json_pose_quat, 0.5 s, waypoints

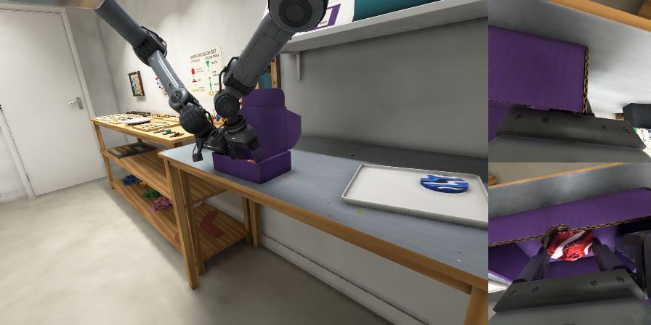R 398 -20 830, 35 1 -94, -4 100 0, 82. L 402 85 822, 64 3 -77, -4 100 0, 14. Base. Camera -108 -612 1083, 60 74 -31, 76 -65 -9
{"right": {"position": [0.398, -0.020, 0.830], "rotation": [0.177, -0.020, 0.984, 0.002], "gripper": 0.082}, "left": {"position": [0.402, 0.085, 0.822], "rotation": [0.339, -0.020, 0.941, 0.009], "gripper": 0.014}, "base": [0.000, 0.000, 0.000]}

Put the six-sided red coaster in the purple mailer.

{"right": {"position": [0.397, -0.021, 0.828], "gripper": 0.094}, "left": {"position": [0.402, 0.086, 0.817], "rotation": [0.349, -0.021, 0.937, 0.011], "gripper": 0.011}}
